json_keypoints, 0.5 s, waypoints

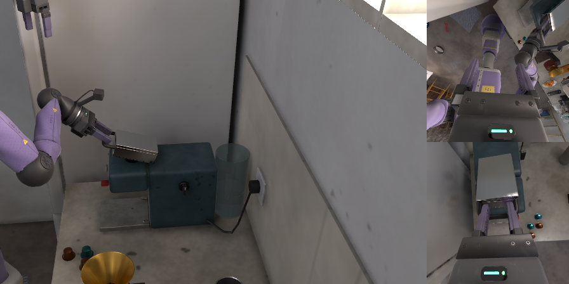R 348 -250 304, 54 -53 -65, -71 -71 0, 31. L 325 -46 565, 0 0 -100, 0 -100 0, 68. Camera -393 -1101 1024, 69 46 -55, 58 -81 5
{"right": {"points": [282.9, -185.8, 382.6, 365.6, -231.8, 304.5, 329.6, -267.9, 304.3]}, "left": {"points": [325.5, -45.9, 684.7, 325.3, -89.6, 564.6, 325.2, -1.6, 564.8]}}

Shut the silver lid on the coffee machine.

{"right": {"points": [279.3, -180.8, 347.9, 362.3, -227.5, 270.6, 326.3, -263.7, 270.6]}, "left": {"points": [326.0, -45.8, 684.6, 325.8, -89.5, 564.5, 325.7, -1.5, 564.7]}}
